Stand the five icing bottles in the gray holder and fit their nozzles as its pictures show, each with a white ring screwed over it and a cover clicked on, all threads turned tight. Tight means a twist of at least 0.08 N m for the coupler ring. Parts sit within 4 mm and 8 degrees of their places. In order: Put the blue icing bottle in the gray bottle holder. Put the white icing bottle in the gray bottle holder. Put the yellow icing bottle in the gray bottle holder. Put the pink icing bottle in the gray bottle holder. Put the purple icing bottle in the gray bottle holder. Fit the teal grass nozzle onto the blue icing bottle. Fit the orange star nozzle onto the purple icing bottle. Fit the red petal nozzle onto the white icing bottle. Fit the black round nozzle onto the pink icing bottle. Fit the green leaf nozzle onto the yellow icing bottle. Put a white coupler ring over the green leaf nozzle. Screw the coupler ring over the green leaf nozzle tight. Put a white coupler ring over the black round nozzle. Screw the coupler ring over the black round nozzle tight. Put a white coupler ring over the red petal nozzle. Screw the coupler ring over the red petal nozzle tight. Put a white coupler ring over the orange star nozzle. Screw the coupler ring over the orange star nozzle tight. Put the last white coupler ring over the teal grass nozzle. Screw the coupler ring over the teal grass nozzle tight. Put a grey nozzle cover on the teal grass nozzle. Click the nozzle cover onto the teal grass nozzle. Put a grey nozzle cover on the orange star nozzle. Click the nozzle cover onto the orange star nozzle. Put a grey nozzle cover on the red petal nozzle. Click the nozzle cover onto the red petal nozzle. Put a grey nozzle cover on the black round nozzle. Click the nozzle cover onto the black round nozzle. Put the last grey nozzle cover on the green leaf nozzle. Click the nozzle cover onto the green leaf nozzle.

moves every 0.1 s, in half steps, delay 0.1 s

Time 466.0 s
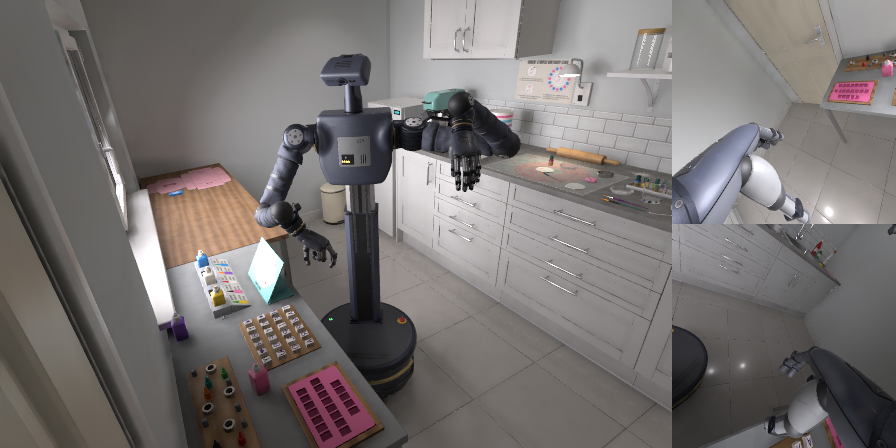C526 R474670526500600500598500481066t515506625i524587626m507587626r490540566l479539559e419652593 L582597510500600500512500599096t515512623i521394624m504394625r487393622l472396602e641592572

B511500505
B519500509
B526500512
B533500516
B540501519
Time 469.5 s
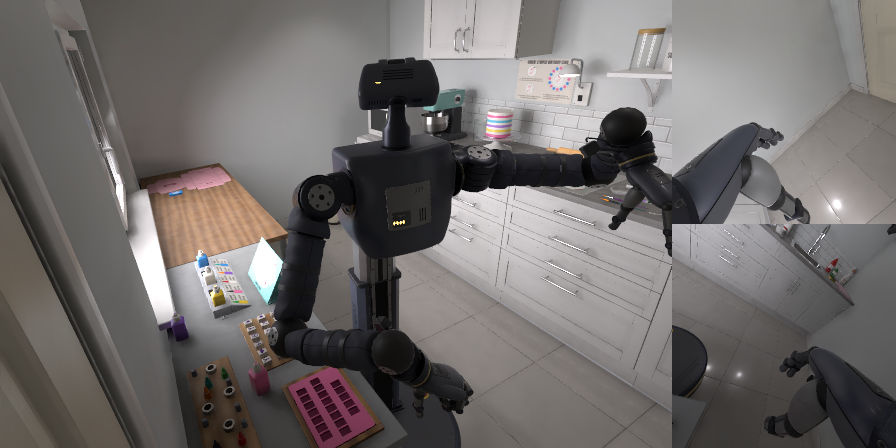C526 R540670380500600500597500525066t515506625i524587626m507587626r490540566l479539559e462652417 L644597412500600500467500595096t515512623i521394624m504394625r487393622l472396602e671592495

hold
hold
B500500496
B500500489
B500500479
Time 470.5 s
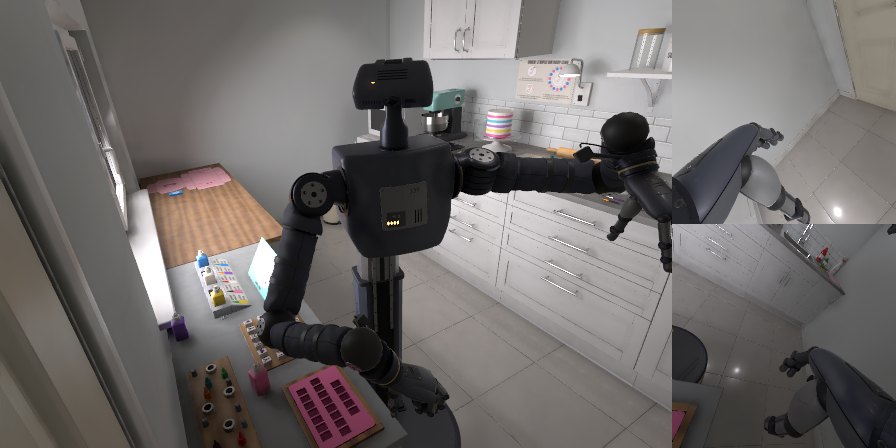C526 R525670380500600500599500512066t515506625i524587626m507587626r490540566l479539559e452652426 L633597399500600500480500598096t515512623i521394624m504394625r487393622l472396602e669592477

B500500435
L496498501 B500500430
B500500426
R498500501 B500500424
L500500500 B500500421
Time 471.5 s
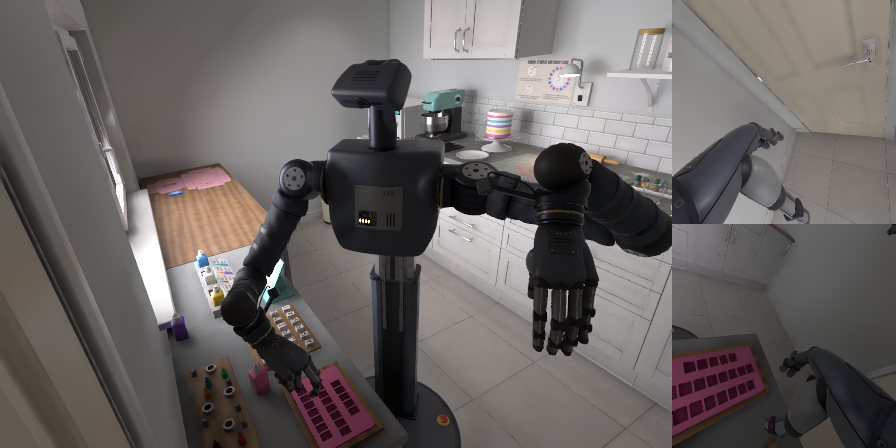C526 R463670401500600500590500457066t515506625i524587626m507587626r490540566l479539559e427652479 L564597359500600500535500594096t515512623i521394624m504394625r487393622l472396602e637592404

B500500432
B500500437
B500500443
B500500450
R503500499 L503500499 B500500457
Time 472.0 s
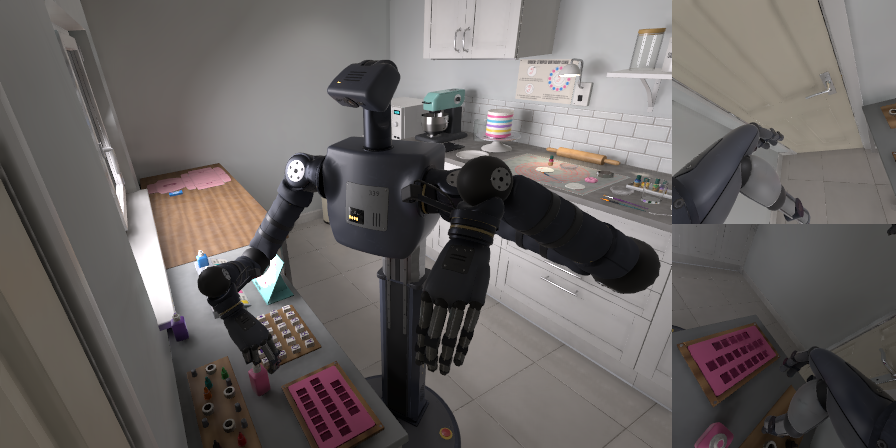C526 R441670421500600500577500436066t515506625i524587626m507587626r490540566l479539559e426652505 L528597354500600500558500582096t515512623i521394624m504394625r487393622l472396602e610592380

B500500466
B500500474
L504500502 B500500483
R501500498 L504500500 B500500492
hold
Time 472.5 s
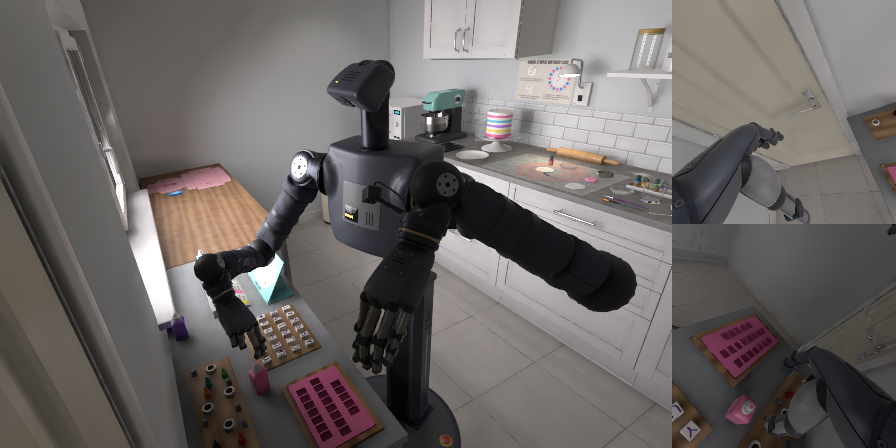C526 R433670432500600500568500427066t515506625i524587626m507587626r490540566l479539559e428652518 L511597356500600500567500574096t515512623i521394624m504394625r487393622l472396602e596592371

hold
hold
hold
hold
R499492502
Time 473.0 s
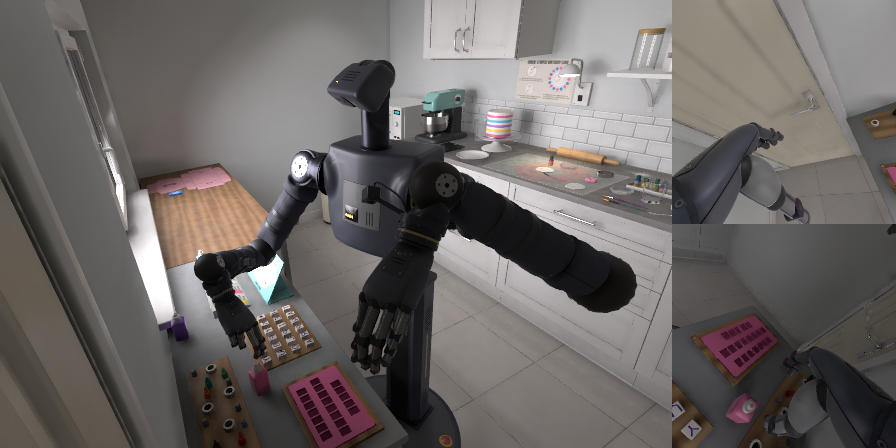C526 R433670432500600500568500427066t515506625i524587626m507587626r490540566l479539559e428652518 L511597355500600500568500574096t515512623i521394624m504394625r487393622l472396602e596592371

R501490503
R499510506
R498536510
R498554514
R498560514
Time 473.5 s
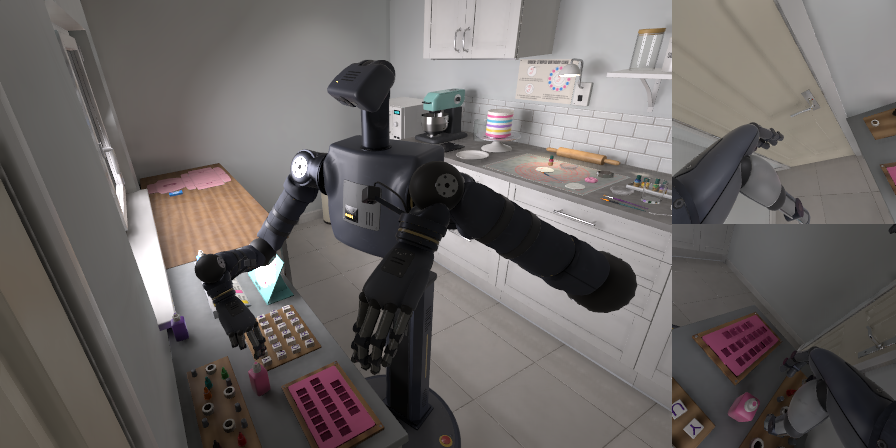C526 R433673433500600500568500427066t515506625i524587626m507587626r490540566l479539559e428653520 L511597355500600500568500574096t515512623i521394624m504394625r487393622l472396602e596592371

R499550513
R499534508
R501516503
hold
R500500500
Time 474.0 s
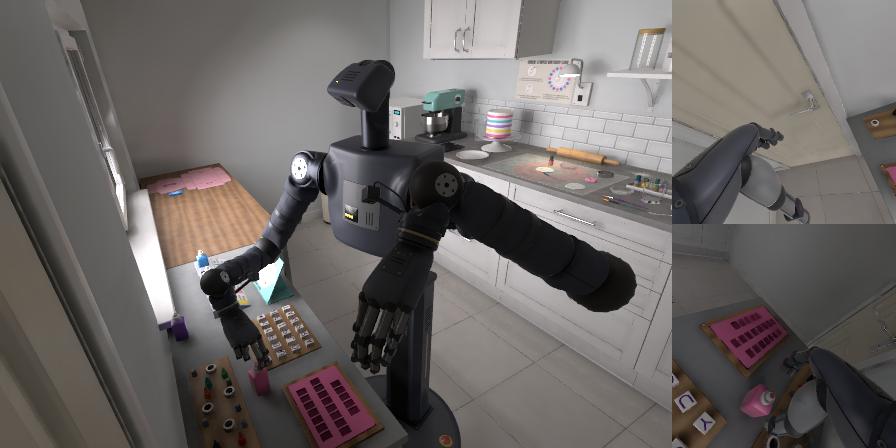C526 R432684436500600500568500427066t515506625i524587626m507587626r490540566l479539559e431655525 L511597356500600500568500574096t515512623i521394624m504394625r487393622l472396602e596592371

hold
R500502500t500502500i499498500m500496500
R500522500500502500500t500503500i499497500m500495500
R500542500m500495500
R500552500500504500500t500503500i500497500m500494500
R500552500t500503500i500497500m500494500
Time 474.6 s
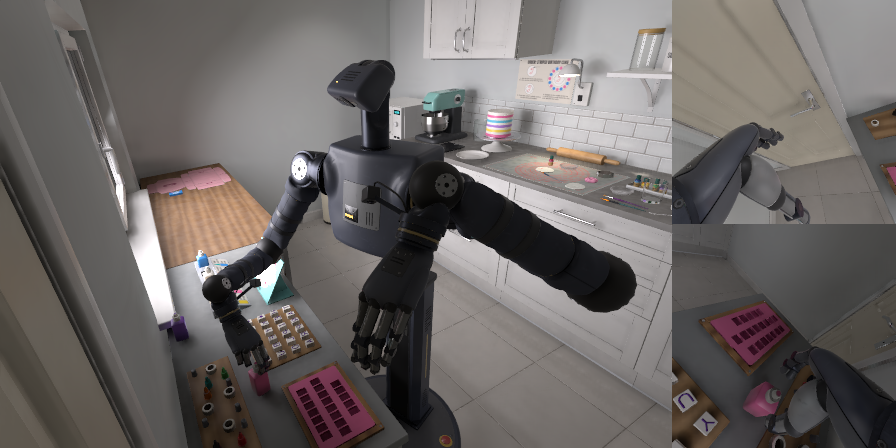C526 R432690436500600500567500426060t515508625i523585626m507582626r490540566l479539559e433655526 L511597356500600500568500574096t515512623i521394624m504394625r487393622l472396602e596592371

R502546501498502499500t500503500i500496500m500494500
R500538500497502501500t500503500i500496500m500494500
R500528500t500503500i500496500m500494500
R500516500t500504500i500495500m500494500
R499508502t500504500i500495500m500494500
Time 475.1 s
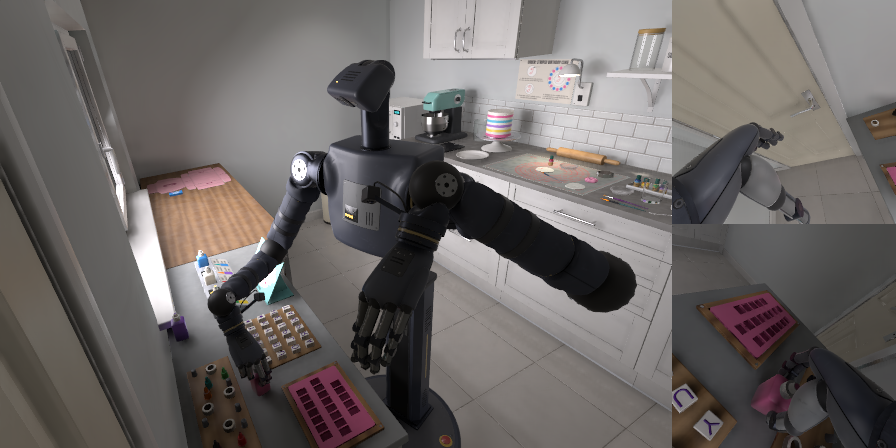C526 R433701436500600499565500424048t515513625i523579626m507573626r490540566l479539559e436657527 L511597356500600500568500574096t515512623i521394624m504394625r487393622l472396602e596592371

Rt500504500i500494500m500494500
Rt500505500i500494500m500497500
Rt500500499i500493499m500500499
Ri500493499
R501496498i500494499
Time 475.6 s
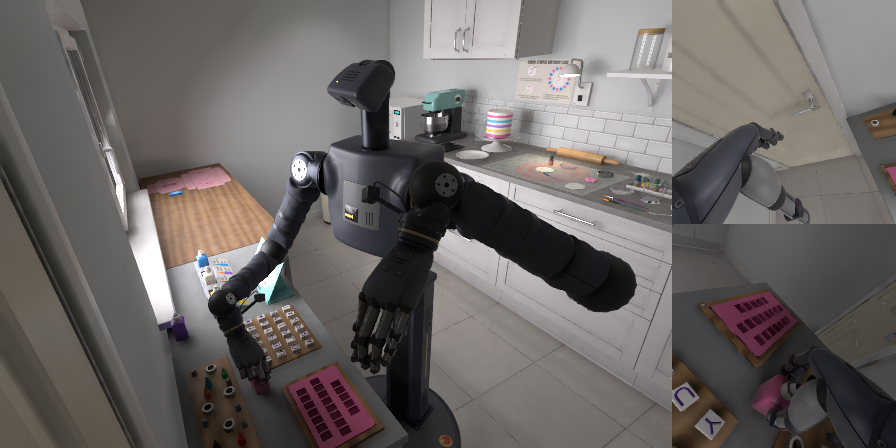C526 R432701436500600499565500424040t515515625i523570625m507570626r490540566l479539559e436657527 L511597356500600500568500574096t515512623i521394624m504394625r487393622l472396602e596592371

R501482498t500507500i500499500m500496499e502502496
R499466502500502500500t501514499i500498500m499494499r500500498l500501498
R493454512501508498500t502519498i499496499m499492498r500500497l501500497
R485444524500516500500i499494498l501501497
R471450551500526500500t501516497i499492498m500490497r500500497l501501497
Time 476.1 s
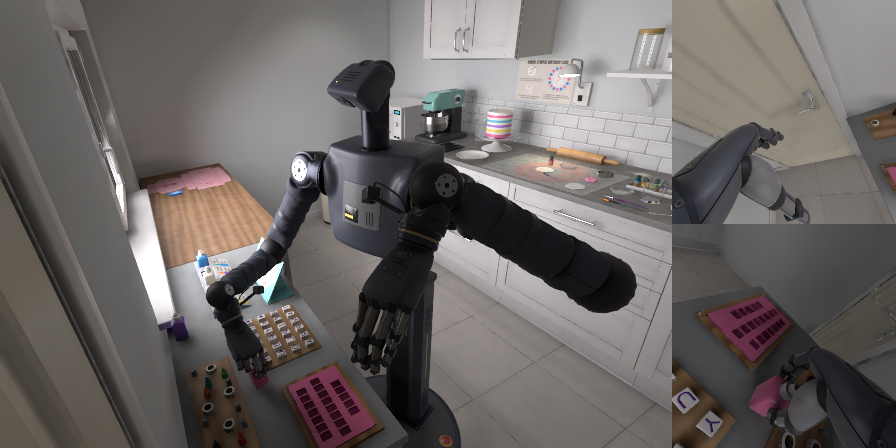C526 R432695437500600499563499423037t515517624i524569626m506569626r490540565l479539558e436657528 L511597355500600500568500574096t515512623i521394624m504394625r487393622l472396602e596592371

R460464572500534500500r500500497
R452472584500536500500t500516497r500500497l500500498e511484585
R451476588501534498500r500500497l500500498e517480586
R449480587501534498500e519474582
R450480585502536501500r500501497l500501498e522472579
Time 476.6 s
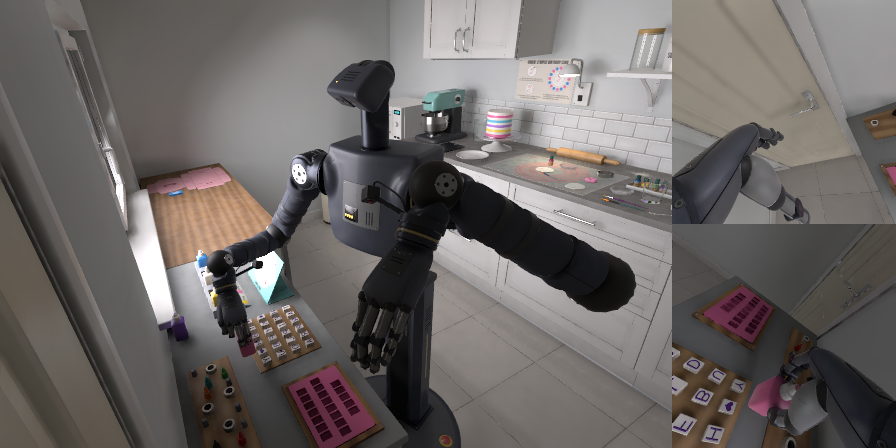C526 R419684458500600499534499406036t516517624i524568625m507568626r490540560l479540554e437653549 L511597356500600500568500574096t515512623i521394624m504394625r487393622l472396602e596592371

R450480585502536501500e526472575
R449480587502534501500e530472567
R449480587500534500500r499501499l500501499e535476561
R451480588500536500500e539480552
R449480587502536501500e538482543
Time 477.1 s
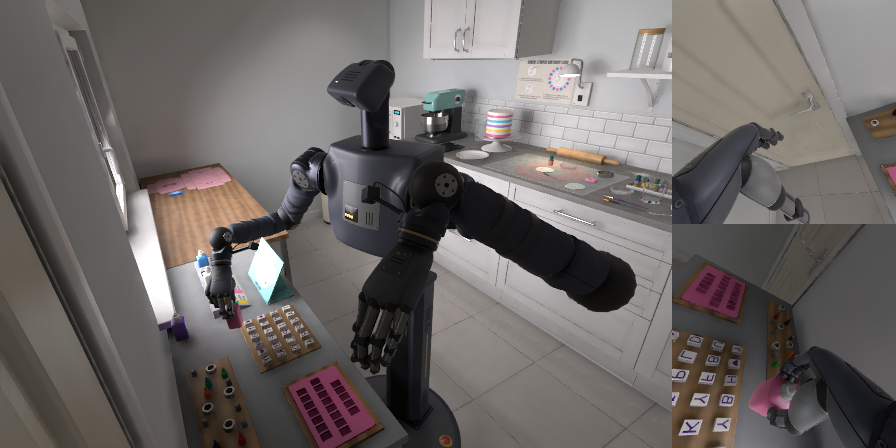C526 R405679482500600499501499400036t515517624i524568625m507568626r490541557l478541552e445645569 L511597356500600500568500574096t515512623i521394624m504394625r487393622l472396602e596592371

R450478585502534501500r500501499e536484533
R450480585502534501500
R449480587501536498500
R449482587501536498500
R449482587502536501500
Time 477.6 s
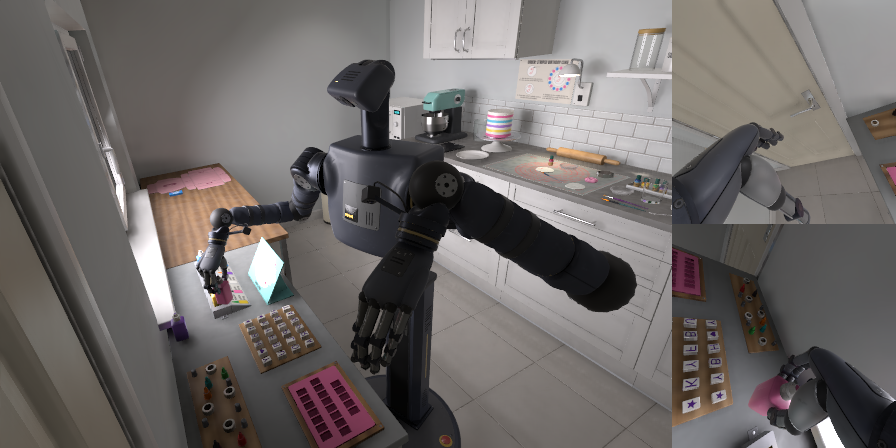C526 R392674504500600499470499405036t515517624i524568625m507568626r490542556l478542551e456641578 L511597356500600500568500574096t515512623i521394624m504394625r487393622l472396602e596592371

R449486587502536501500
R449490587502534501500
R449496587502534501500
R451506583500536500500
R458522571500536500500
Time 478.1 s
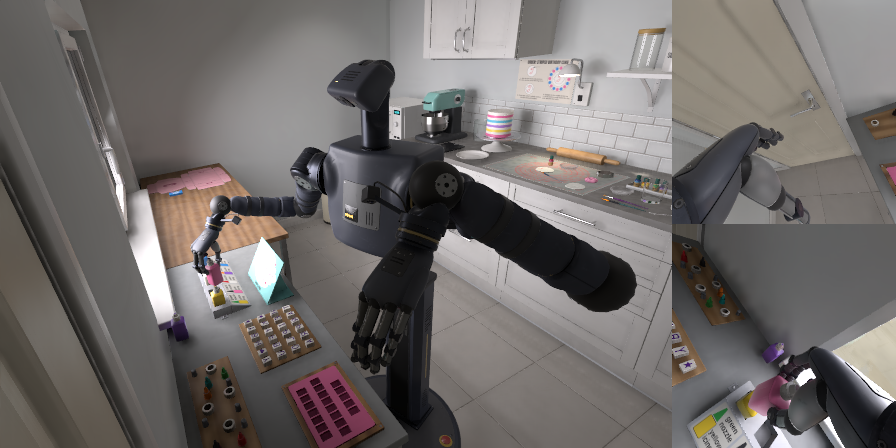C526 R377671531500600499437500422036t515517624i524568625m507568626r490542556l478542551e460640581 L511597356500600500568500574096t515512623i521394624m504394625r487393622l472396602e596592371

R466538557502534501500
R475556543502536501500
R481564533502534501500
R489554519500528500500
R495538507500520500500
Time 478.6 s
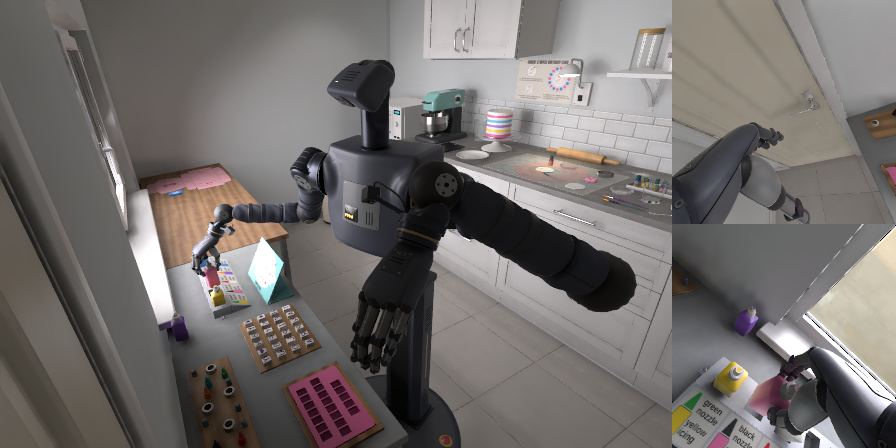C526 R369683544500600500417500445036t515517624i524568625m507568626r490542556l478542551e464644578 L511597356500600500568500574096t515512623i521394624m504394625r487393622l472396602e596592371

R500520500502510501500
hold
hold
R500498500
R500500500
R497508501502500501500t499516497m499490496r500501499
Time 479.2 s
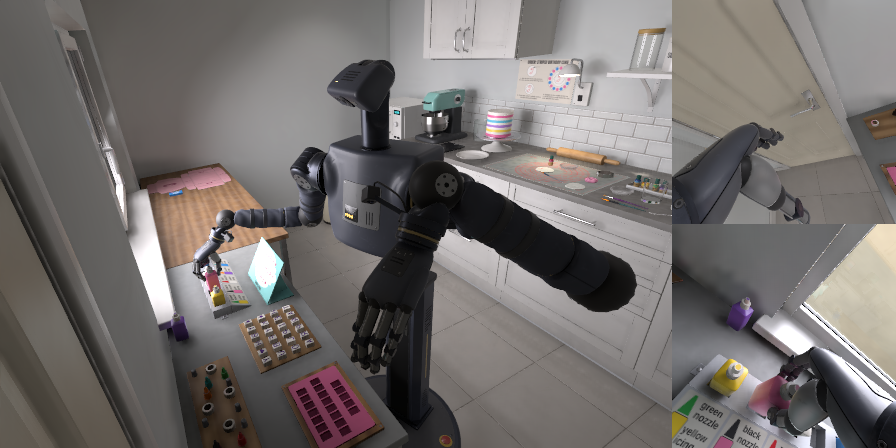C526 R369688545500600500412500453036t515517624i524568625m507568626r490542556l478542551e466647575 L511597356500600500568500574096t515512623i521394624m504394625r487393622l472396602e596592371

R495516502504502502500
R495520502504502502500
R495520502
R497522501502500501500
R500522500
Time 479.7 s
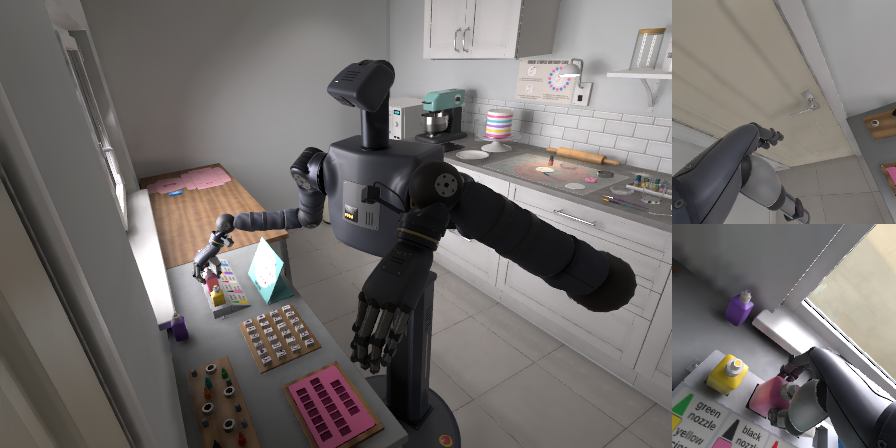C526 R367692545499600502411500454036t514517624i523568625m506568625r490543556l478542551e465648574 L511597356500600500568500574096t515512623i521394624m504394625r487393622l472396602e596592371

R500524500
R500524500
R500522500
R500518500
hold
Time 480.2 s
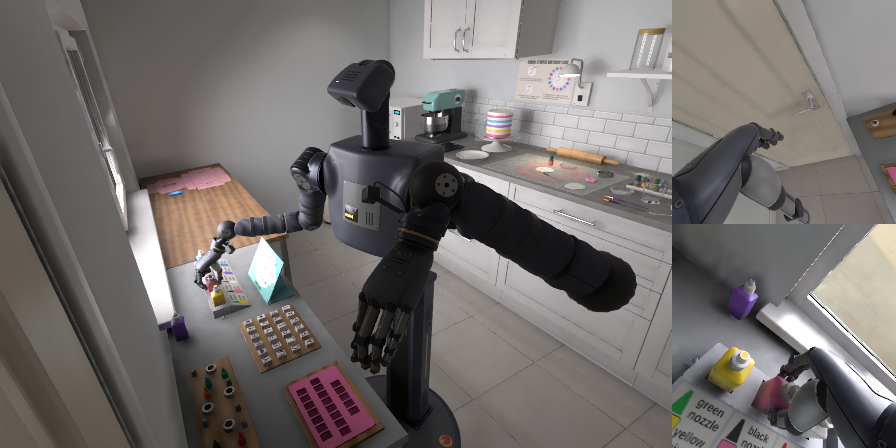C526 R367699545499600503411500454036t515516624i523568625m506568625r490543556l478542551e466649572 L511597356500600500568500574096t515512623i521394624m504394625r487393622l472396602e596592371

hold
hold
R498506504t500513498i500496499m500494498
R501502503500502500500t500505500i500499500m500498500
R501500503t500499500i500501500m500501500
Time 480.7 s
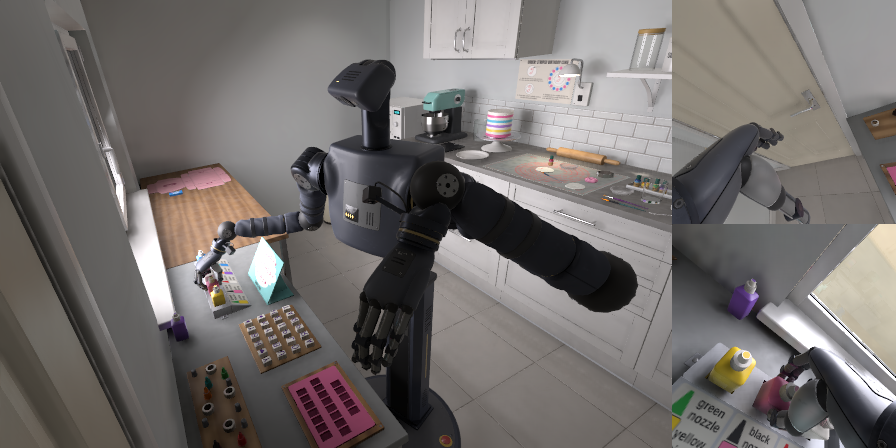C526 R367699545499600503411500454036t515515624i523567625m506567624r490543556l478542551e466649572 L511597356500600500568500574096t515512623i521394624m504394625r487393622l472396602e596592371

R499496502501500498500t500498500i500502500m500502500
R499482502t500497500i500503500m500503500
R499464502t500496500i500504500m500504500
R502442501498500499500t500489499i500515500m500515500r500498504l501498502
R502426496498502499500t500491500i500516500m500516500r500499504l500498505
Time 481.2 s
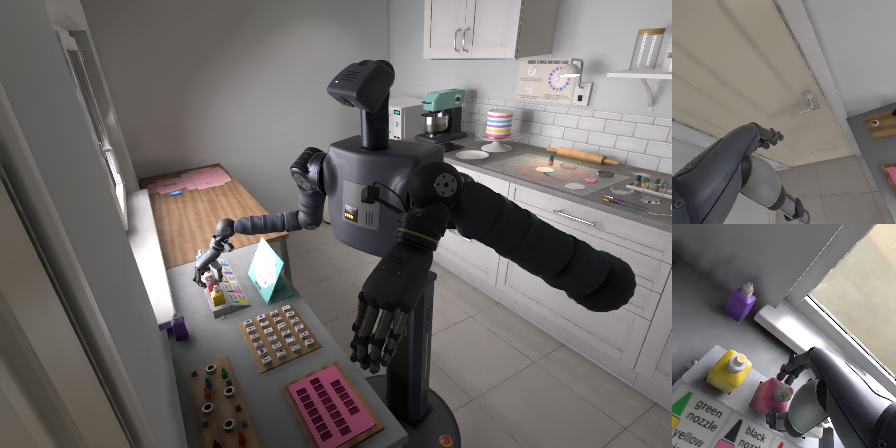C526 R367695546499600503411501454044t515512624i524571625m506571625r490543556l478542551e465648574 L511597356500600500568500574096t515512623i521394624m504394625r487393622l472396602e596592371

R496432483t500496500i500513500r500498507l500499504e485494504
R492448464498502499500t500501500m500506500l500499503
R485470435498502499500t500503500r500500504l500500502
R477486412498502499500r500500502
R476496400r500500502l500500502
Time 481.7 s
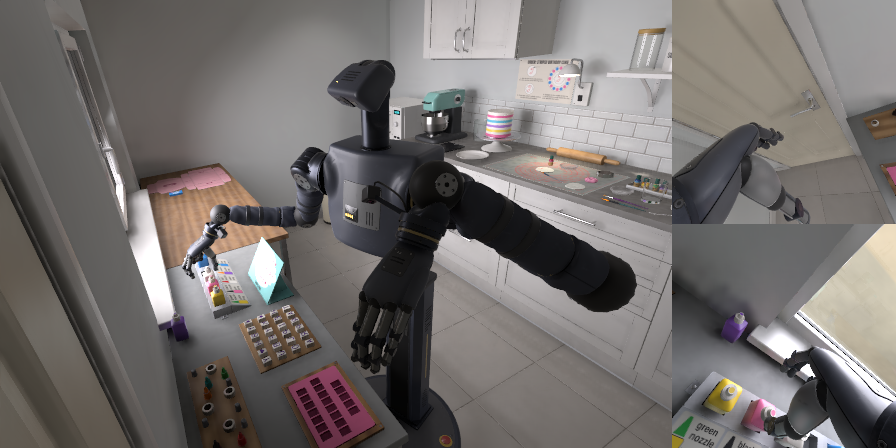C526 R366680537499600502410500456067t515505624i524587625m506587625r490541563l478539556e460647574 L511597356500600500568500574096t515512623i521394624m504394625r487393622l472396602e596592371

R476500396500502500500
R478502396r500500502l501500502
R477502398497502501500
R478506405497504501500
R481512418
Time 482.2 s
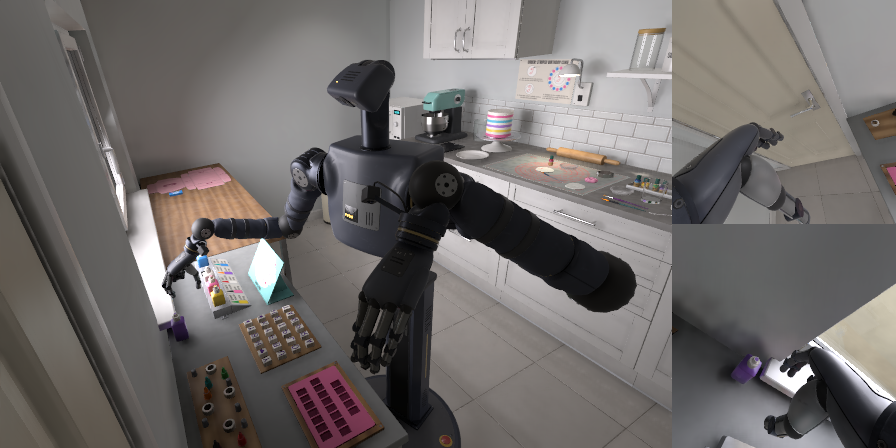C526 R359680509500600501409500458066t515506624i524587625m506587625r490541566l479539559e446651561 L511597356500600500568500574096t515512623i521394624m504394625r487393622l472396602e596592371

R488518442
R494520469498500499500
R498514488
R499504497
hold
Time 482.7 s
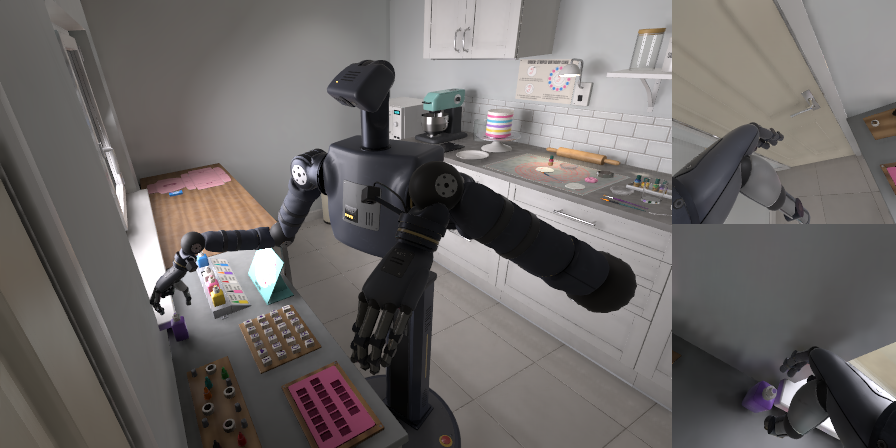C526 R356684495500600500409500459066t515506624i524587625m506587625r490541566l479540559e441654551 L511597356500600500568500574096t515512623i521394624m504394625r487393622l472396602e596592371

hold
R498522499t500505500i500496500m500496500
R496544498i500495500m500495500
R496554498t500505500i500495500m500495500
R496552498500498500500t500505500i500495500m500495500
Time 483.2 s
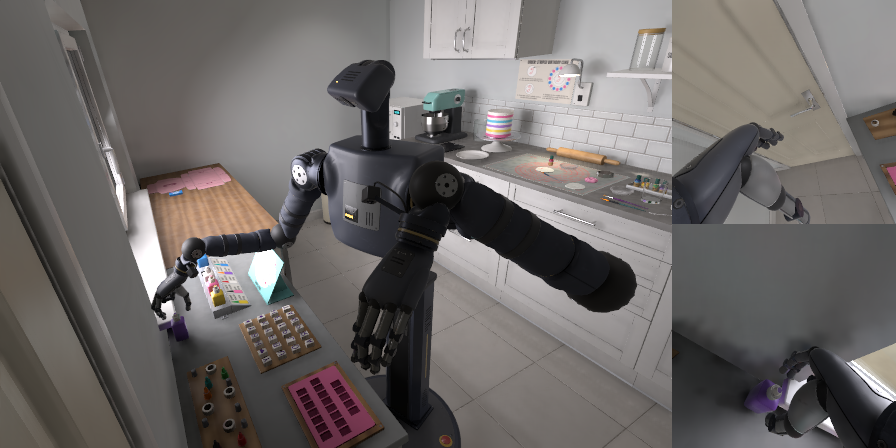C526 R355689495500600500409500459060t515510624i524584625m506584625r490541566l479540559e442655550 L511597356500600500568500574096t515512623i521394624m504394625r487393622l472396602e596592371

R496546498t500504500i500495500m500495500
R496538498t500504500i500495500m500495500
R498526499t500504500i500495500m500495500
R500516500t500504500i500495500m500495500
R502508501t500504500i500495500m500495500
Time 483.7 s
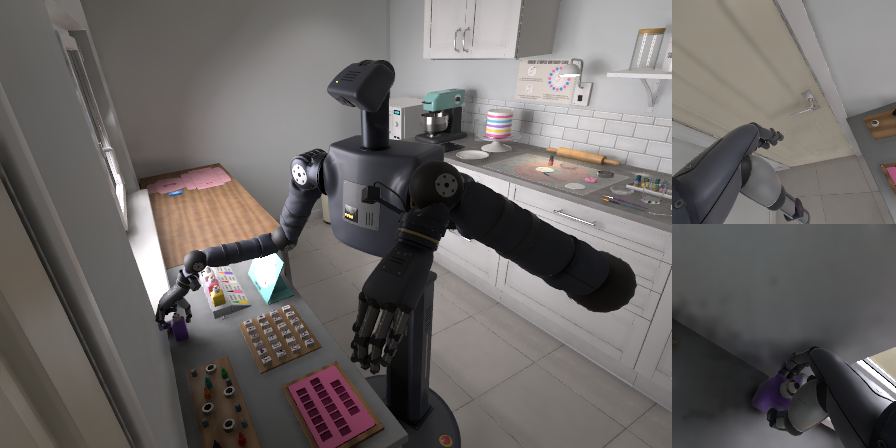C526 R354700494500600500409500458045t515516624i524576625m506576625r490541566l479540559e443656548 L511597356500600500568500574096t515512623i521394624m504394625r487393622l472396602e596592371

Rt500504500i500495500m500496500
Rt500504500i500495500m500495500
Ri500499500m500499500
Rt501509498i499497499m500497499r500500497l500500499
R500498500t501515497i499495498m500496498l500500497
R500484500m500495498
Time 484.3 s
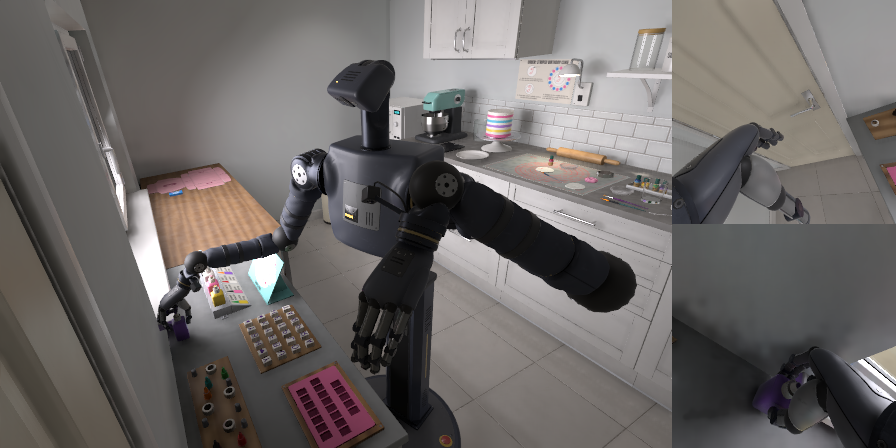C526 R355701495500600500409500458039t515518624i524572626m506572625r490541566l479540559e443656548 L511597356500600500568500574096t515512623i521394624m504394625r487393622l472396602e596592371

R498464504t500514498i500492499m500493498r500500497
R497446516r500500497l501501498
R499438532l501501498
R498442560500498500500t501514497m500493498r500500497l501501498
R497452586l500500498
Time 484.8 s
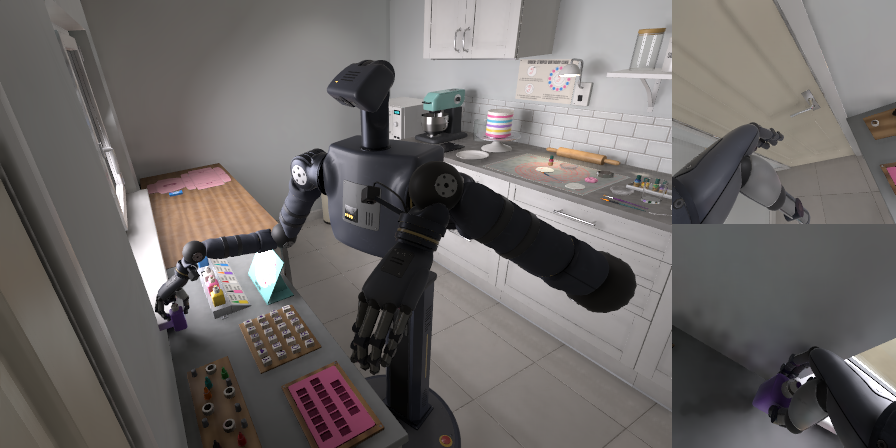C526 R354691498500600500409500458037t515520624i524572625m506572625r490541561l479540555e442654552 L511597355500600500568500574096t515512623i521394624m504394625r487393622l472396602e596592371

R495460601500498500500
R495464602r500501497l500500498
R495464601500498500500
R495464601e516476539
R495466601t502514497r499501499l500501499
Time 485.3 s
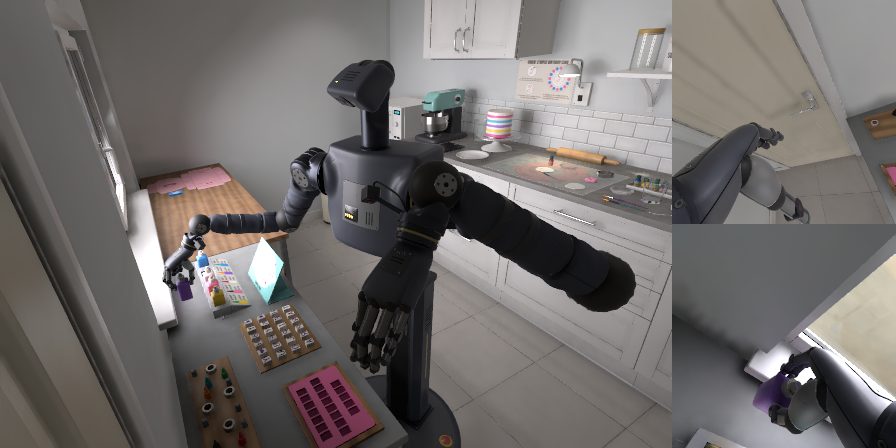C526 R353681522500600500410500457037t515520624i524572626m507572625r490541558l479541552e446646568 L511597356500600500568500574096t515512623i521394624m504394625r487393622l472396602e596592371

R495468601500498500500
R497470603
R496474605
R496484605
R495496602501498498500
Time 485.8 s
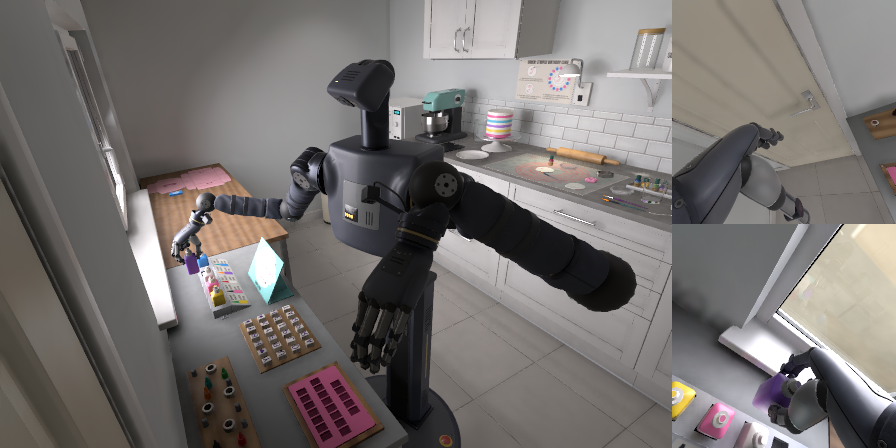C526 R352671553500600499411499455037t516520624i524572626m507572625r490542556l478542551e449640577 L511597356500600500568500574096t515512623i521394624m504394625r487393622l472396602e596592371

R496514590
R496534575502498501500
R499556558
R499568543
R500560526
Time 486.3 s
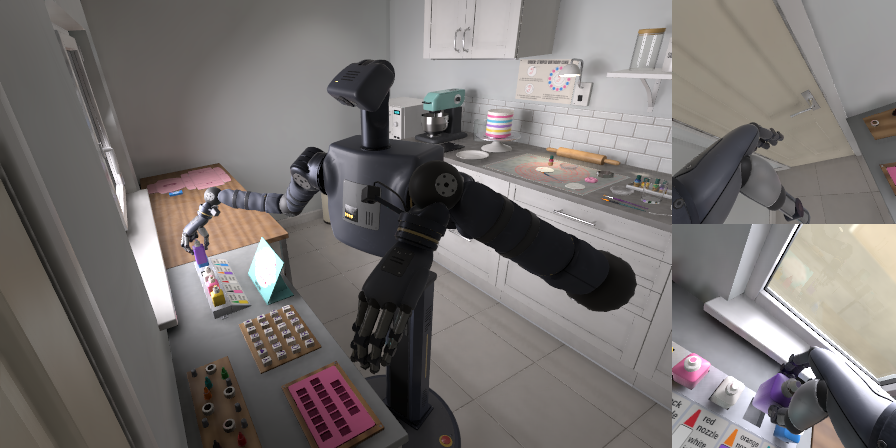C526 R351676575500600500411500454037t516520624i524572626m507572625r490542556l478542551e448637580 L511597356500600500568500574096t515512623i521394624m504394625r487393622l472396602e596592371

R500540511500498500500
R501518503
R500504500
hold
hold
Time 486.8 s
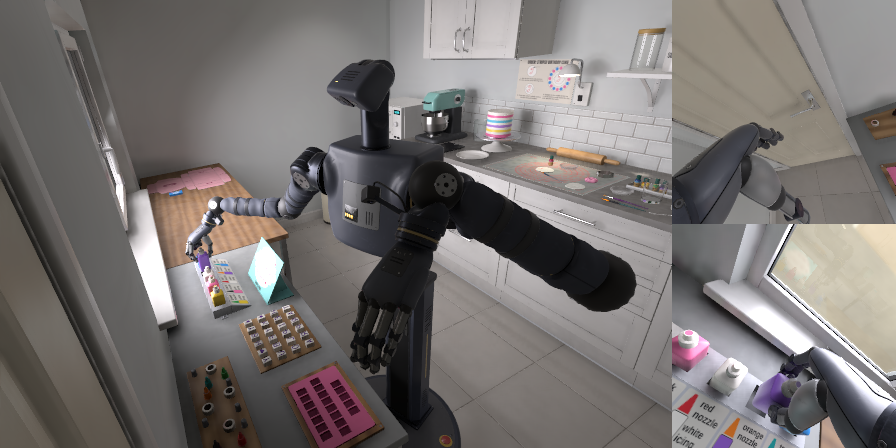C526 R350688580500600500412500453037t516520624i524572626m507572625r490542556l478542551e447638578 L511597356500600500568500574096t515512623i521394624m504394625r487393622l472396602e596592371

R502508501
R502520501
R503522499
R501520498
R500520500
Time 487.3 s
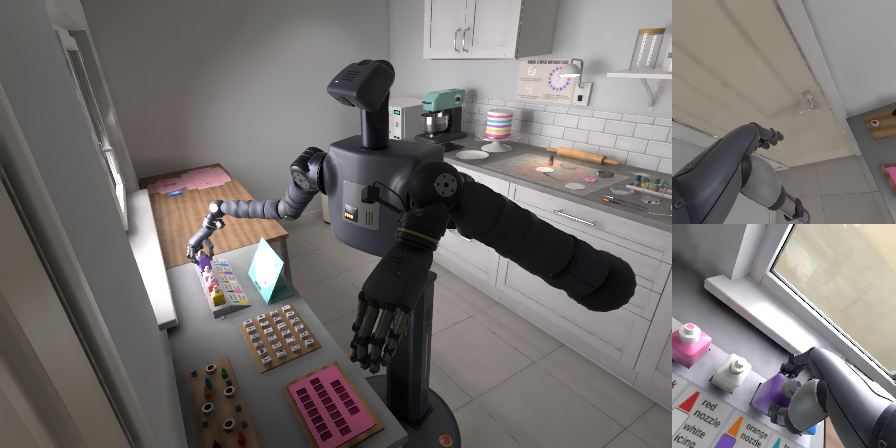C526 R351692580500600500412500453037t516520624i524572626m507572625r490542556l478542551e447639577 L511597356500600500568500574096t515512623i521394624m504394625r487393622l472396602e596592371

R500522500
R500524500
R500524500
R500520500
R500516500
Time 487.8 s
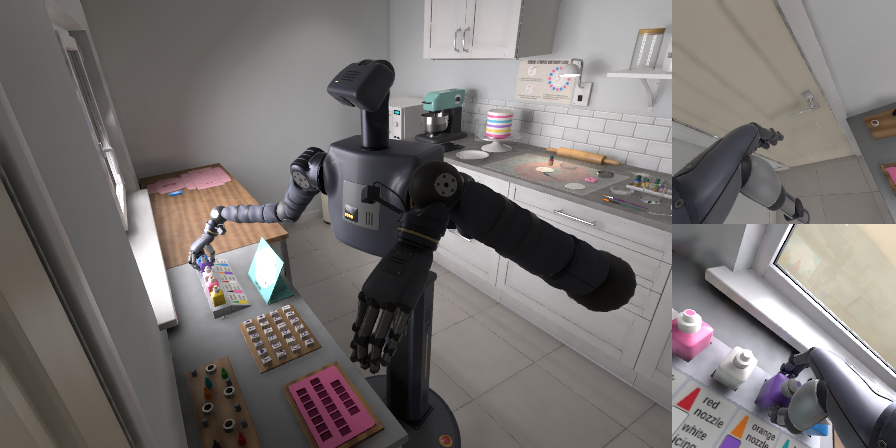C526 R351698580500600500412500453037t516520624i524572626m507572625r490542556l478542551e446641574 L511597356500600500568500574096t515512623i521394624m504394625r487393622l472396602e596592371

R500508500
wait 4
R502502501
hold
hold
R500502500500502500500t501510499i499494499m499495499r500501499
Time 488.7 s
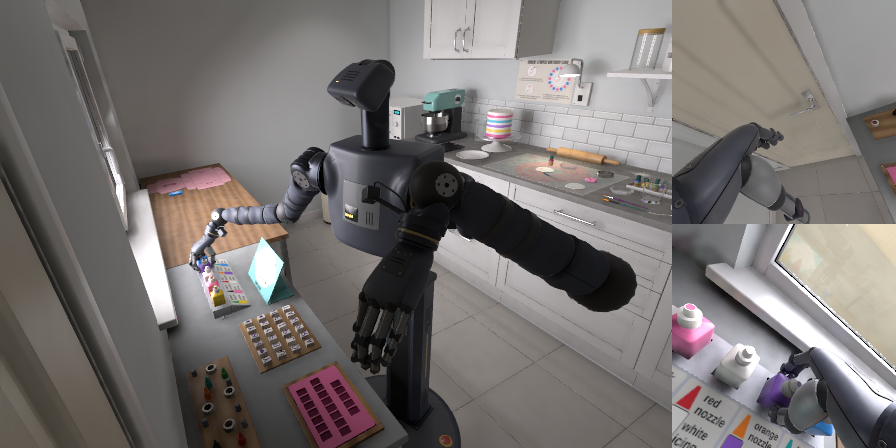C526 R351700580500600500412500453037t516520624i524572626m507572625r490542556l478542551e446641574 L511597356500600500568500574096t515512623i521394624m504394625r487393622l472396602e596592371

Rt500504500i500498500m500498500r500501500
R500500500t500499500i500501500m500501500r500499500
R500496500t500498500i500502500m500502500r500499500
R500484500t500497500i500504500m500504500
R500468500500498500500t500496500i500504500m500504500
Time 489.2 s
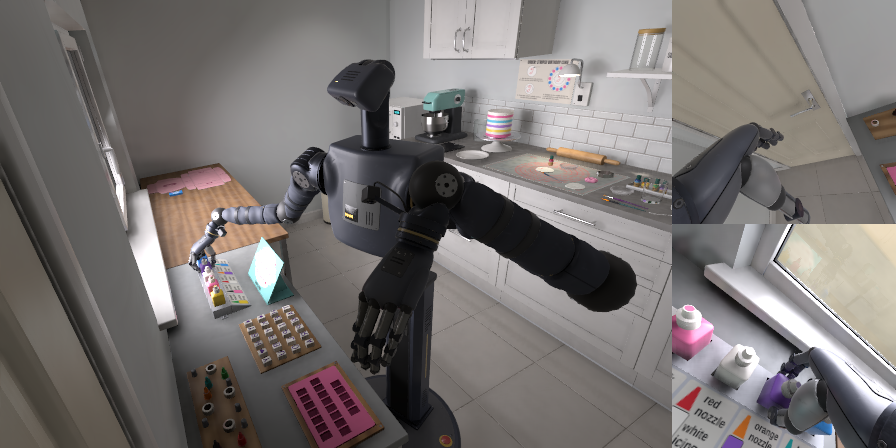C526 R351700580500600500411500454040t515518624i524573626m506574625r490542556l478542551e446641574 L511597356500600500568500574096t515512623i521394624m504394625r487393622l472396602e596592371

R500444500t500496500i500506500m500505500r500499502l500498504
R500426500t500498500r500499506l500499503
R500420500r500499505l501498506
R500426500m500501500l501499504
R500444500r500500502l501499504
